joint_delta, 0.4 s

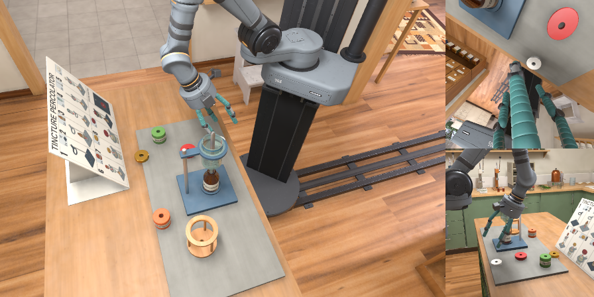R joints 46 -12 34 132 8 47 -94, 337 -142 969, -22 42 -88, 43 -77 -47, 82. Torso joints 852. Camera 978 138 1723, -57 -24 -78, -45 89 6

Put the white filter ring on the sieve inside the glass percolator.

R507518617492558402473500
